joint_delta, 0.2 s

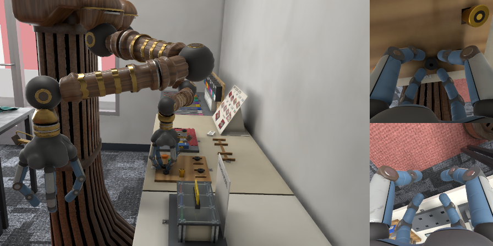R joints 37 87 103 122 100 81 0, 48 -721 198, 0 0 -100, 94 34 0, 60, tips 0 -40 179, 40 0 179, 0 40 179, -40 0 179. L joints 13 54 -107 118 -130 94 54, 331 -120 32, 0 0 -100, 58 -82 0, 43, tips 0 31 178, 31 0 179, 0 -31 179, -32 0 179. Torso joints 463. Base. Camera 349 -1459 644, 5 96 -29, 100 -3 5

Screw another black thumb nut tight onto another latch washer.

R500500500500500500500499t500500500i500500501m500500501r500500501 L500500500500500500500491t500496500i495500500m500505500r504500500 B500500500
